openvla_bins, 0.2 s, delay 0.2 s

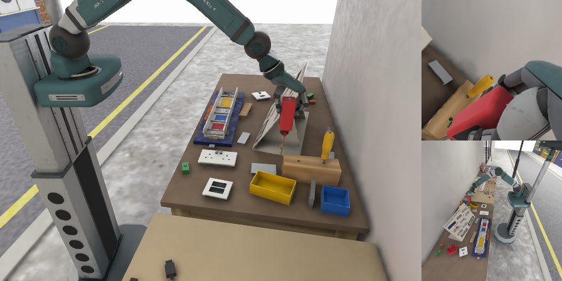R 250 -97 910, 1 83 56, 98 8 -15, 35, tips 17 20 124, 24 70 126, 7 71 125. Base. Camera 688, -3 -84 -54

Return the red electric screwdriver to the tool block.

142 129 126 128 128 128 53 128 128 128 128 128 128 128 128 128 128 128 128
